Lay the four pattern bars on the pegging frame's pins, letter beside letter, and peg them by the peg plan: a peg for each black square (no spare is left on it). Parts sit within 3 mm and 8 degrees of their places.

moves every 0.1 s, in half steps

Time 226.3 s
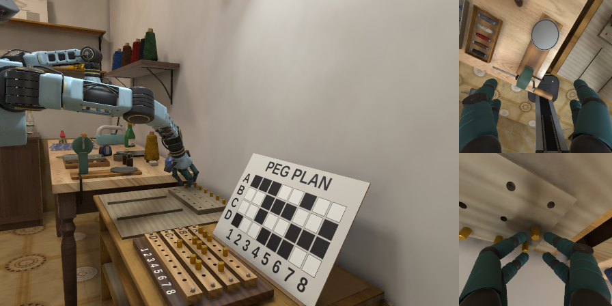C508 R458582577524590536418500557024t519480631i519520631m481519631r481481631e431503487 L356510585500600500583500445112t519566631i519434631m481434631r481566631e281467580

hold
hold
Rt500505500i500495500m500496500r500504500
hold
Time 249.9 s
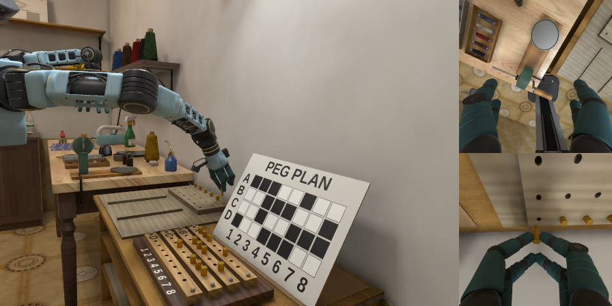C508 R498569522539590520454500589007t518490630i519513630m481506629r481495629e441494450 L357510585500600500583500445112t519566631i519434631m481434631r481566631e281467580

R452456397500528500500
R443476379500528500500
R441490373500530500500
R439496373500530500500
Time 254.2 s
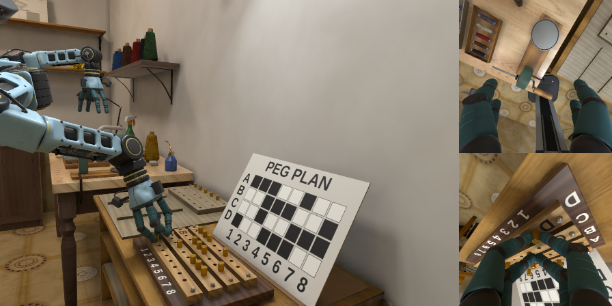C508 R459580435543590490523500597008t518489631i519513630m481506629r481494629e388507386 L356510585500600500583500445112t519566631i519434631m481434631r481566631e281467580

Rt500496500i500504500m500504500r500496500
Rt500493500i500507500m500509500r500491500
Rt500492500i500509500m500510501r500490501
Rt500492501i500509501r500491502
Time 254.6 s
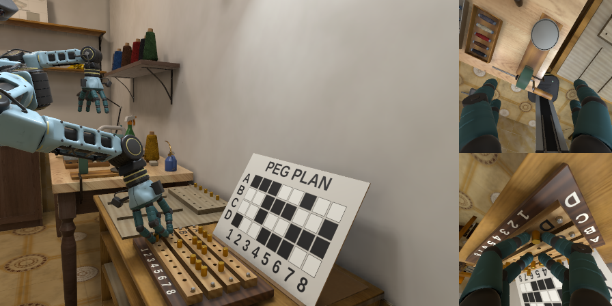C508 R459580435543590490523500597019t518483630i519518630m481514630r481487629e388507386 L357510585500600500583500445112t519566631i519434631m481434631r481566631e281467580

Rt500493501i500508501m500505502
Ri500506501m500503501r500496501
Rt501500500i500506501
Rt500503500
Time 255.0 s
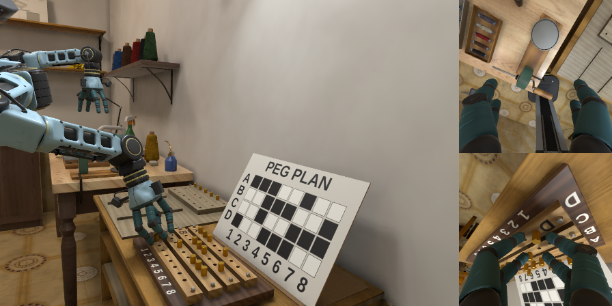C508 R459580435543590490523500597030t519478631i519524630m481519631r481481631e388507386 L356510585500600500583500445112t519566631i519434631m481434631r481566631e281467580

Rm500501500
Ri500498501
Ri500494500
R498496500i500493500
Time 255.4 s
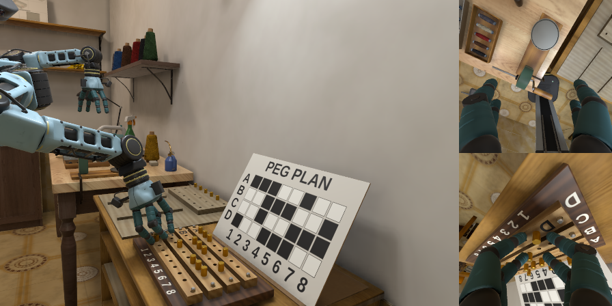C508 R459580435543590490523500597028t518479631i519524632m481520631r481480631e388507386 L356510585500600500583500445112t519566631i519434631m481434631r481566631e281467580

R498478500t500502500
R500458504500498500500
R509442532500490500500t500501500e516496504
R521440568500480500500e548502513
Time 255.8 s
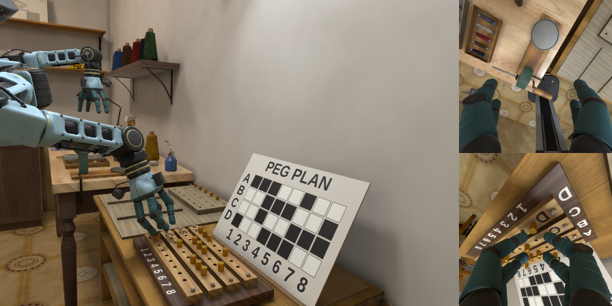C508 R460573438543590491520500598022t518481631i519520631m481520631r481480631e388506386 L356510585500600500583500445112t519566631i519434631m481434631r481566631e281467580

R534454603500474500500t500499500e587506528
R541472623500470500500e611502544
R545488633500468500500e621496558
R545494635502468500500e619488568
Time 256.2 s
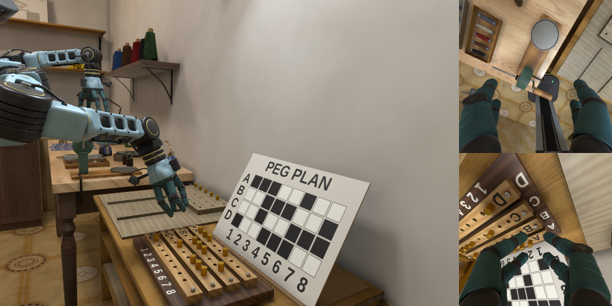C508 R467569458543590498503501600023t518480631i519520631m481520631r481480631e404506392 L357510585500600500583500445112t519566631i519434631m481434631r481566631e281467580

R543496635502468498500e614480576
R543496635502468498500e610474590
R543496637502468498500
R545496637502468500500
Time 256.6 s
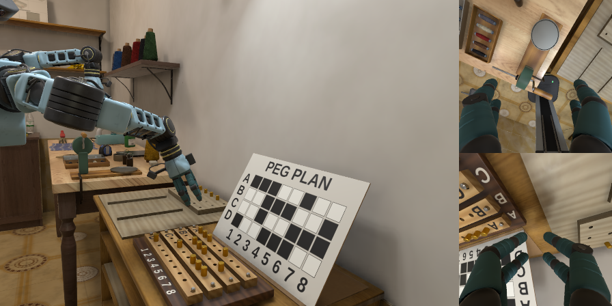C508 R475569481543590506485501599023t518480631i519520631m481520631r481480631e423502406 L357510585500600500583500445112t519566631i519434631m481434631r481566631e281467580

R545496637502468500500
R545496637502468500500
R545498637502468498500
R543498637502468498500
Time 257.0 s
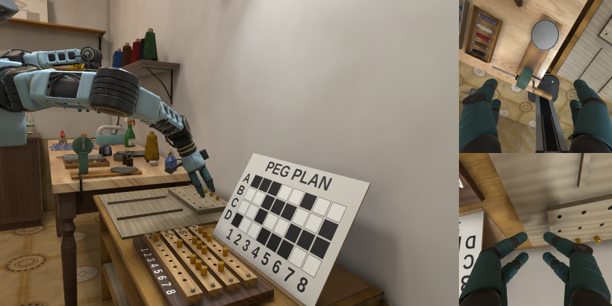C508 R483569504541590513468501595023t518480631i519520631m481520631r481480631e436495425 L357510585500600500583500445112t519566631i519434631m481434631r481566631e281467580

R543498637502468498500
R543498637502468500500
R543504633502468500500
R541510625502470498500
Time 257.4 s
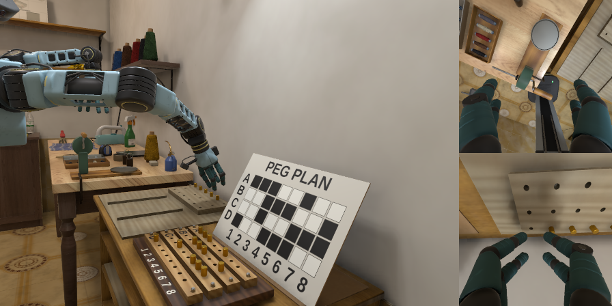C508 R491569527537591520451500587023t518480631i519520631m481520631r481480631e441493447 L357510585500600500583500445112t519566631i519434631m481434631r481566631e281467580

R532520597502476498500
R521528566502482498500
R511530534502488498500
R504526512
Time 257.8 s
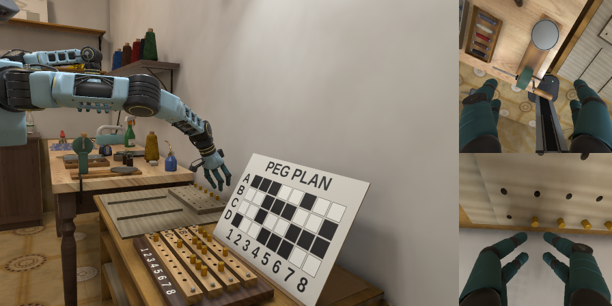C508 R494574538535590524443500582023t518480631i519520631m481520631r481480631e441496461 L357510585500600500583500445112t519566631i519434631m481434631r481566631e281467580

R502518502
R500510498
R498504498
R498500498
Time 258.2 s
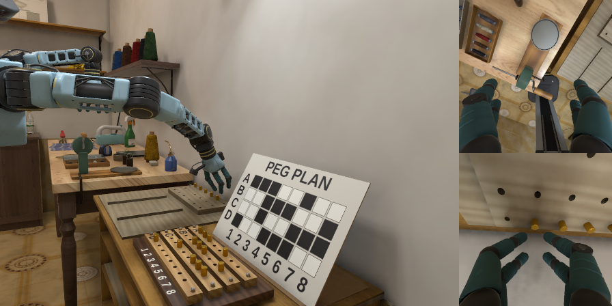C508 R494576539536590525442500581023t518480631i519520631m481520631r481480631e440497462 L357510585500600500583500445112t519566631i519434631m481434631r481566631e281467580

hold
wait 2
R498508498
R496520496
R496528496
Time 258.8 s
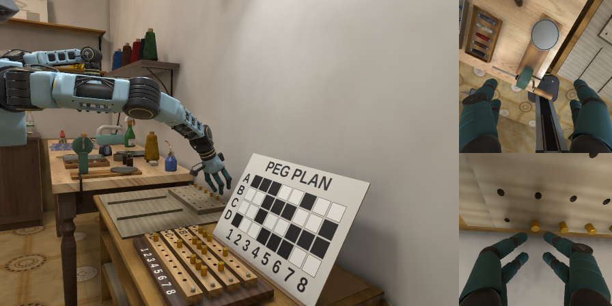C508 R495577538536590525442500582023t518480631i519520631m481520631r481480631e440498463 L357510585500600500583500445112t519566631i519434631m481434631r481566631e281467580

R496528496
R498522498
R496516498
hold
